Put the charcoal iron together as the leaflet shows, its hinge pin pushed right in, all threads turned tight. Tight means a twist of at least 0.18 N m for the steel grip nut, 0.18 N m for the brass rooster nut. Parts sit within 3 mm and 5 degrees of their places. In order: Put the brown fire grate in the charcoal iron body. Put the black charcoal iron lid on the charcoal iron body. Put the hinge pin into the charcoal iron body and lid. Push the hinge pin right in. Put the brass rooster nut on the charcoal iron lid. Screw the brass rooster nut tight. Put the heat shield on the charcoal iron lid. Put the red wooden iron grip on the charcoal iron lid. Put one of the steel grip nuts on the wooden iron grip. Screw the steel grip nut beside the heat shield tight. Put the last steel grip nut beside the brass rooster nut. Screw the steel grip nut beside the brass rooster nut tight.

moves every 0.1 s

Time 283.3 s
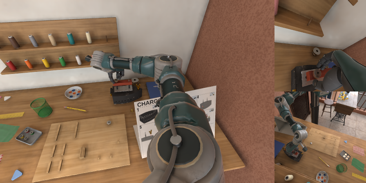C545 R463631408501600500543499590034t515522625i523571625m507572625r490541563l478540558e525572348 E440545

R502499498499450501500r500500502l501500501
R501500498499450501500r500500502
R500500498499451500500r500500502
R500499498499452501500l500499501
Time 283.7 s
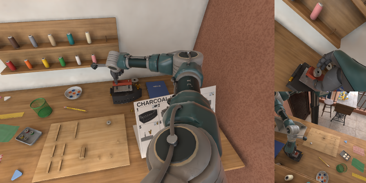C545 R463632408501600499484501599034t515522625i524571625m507572625r490540565l479540559e540567346 E440545

R500499498499454501500
R501499499500459501500
R500499499500463501500
R500498499499464501500
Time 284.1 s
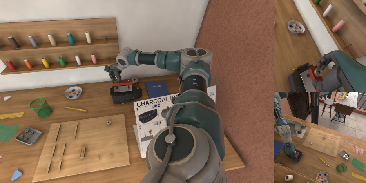C545 R463632408501600500428501569034t515522625i524571625m507572625r490540566l478539560e546564344 E440545

R500498499499464501500e495499502
R500498499500464501500
R500497500500462502500
R500499498499459501500
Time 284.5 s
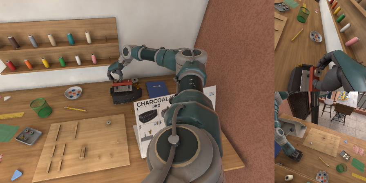C545 R464631409501600500405501532034t515522625i524571625m507572625r490540566l478539560e543565346 E440545

R499499498499457501500
R499498499500455501500
R499497498500461501500
R500498497500477500500
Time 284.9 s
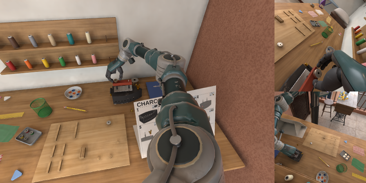C545 R463631409499600500404499470034t515522625i524571625m507572625r490540566l478539560e527571348 E440545

hold
hold
R501499497500500500500
R500499498
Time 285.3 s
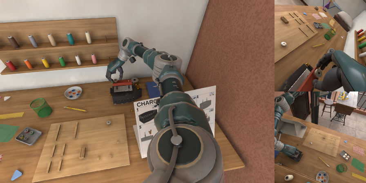C545 R463631409499600500405500468034t515522625i524571625m507572625r490540566l478539560e523571349 E440545

hold
hold
hold
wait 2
R502499497
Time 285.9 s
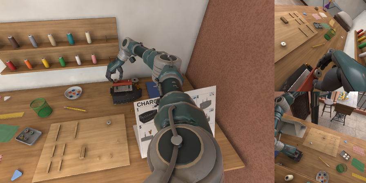C545 R463631409500600500405500468034t515522625i524571625m507572625r490540566l478539560e523572349 E440545

hold
hold
hold
R499499498t500502500m500498500
R499500499t500506500i500494501m500492500
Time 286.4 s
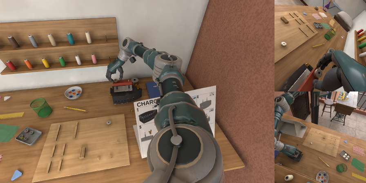C545 R464631409500600500405500468033t515523625i524571625m507571625r490540566l478539560e524572349 E440545

Ri500490501m500495500
Rt500505500i500495500m500495500
Rt500505500i500497500m500495500
Rt500502499i500496499m500498499
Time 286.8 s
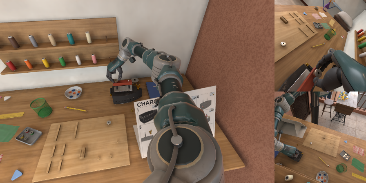C545 R463631409500600500405500468021t515529625i524565626m507565626r490540566l478539560e523572349 E440545

Rt500506498i499493498m500497498r500500499l501500499
Rt501510497i499492498m499495498r500500497l501500497
Rt501511497i499492498m499495498
R501499498500502500500t501511497i499492498m499494498r500500497l501500497
R501499498500512500500t501508498i499493498m500496498r500500497l501500497
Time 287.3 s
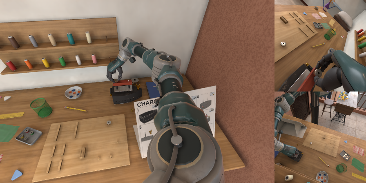C545 R464631409500600500405500468018t515530624i524564626m506564625r490540563l479539557e523572349 E440545

R501499497500523500500
R502499497501529500500t501509498i498492498r500500497l500500498
R501499497501530500500t502511497m500495498r500501497l500500498
R501500497501531500500t502512496i498491497m500493497
